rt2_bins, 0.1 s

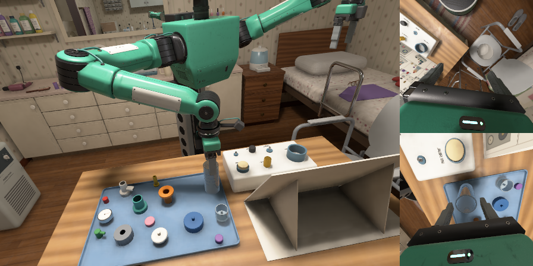R 514 -368 125, -1 0 -100, 87 -50 0, 66. L 597 212 414, 0 0 -100, 0 100 0, 110. Base. Camera 927 -697 579, -69 49 -53, 62 78 -8

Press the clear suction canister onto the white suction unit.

0 128 128 123 128 128 128 102 128 128 128 128 128 128 0 128 128 128
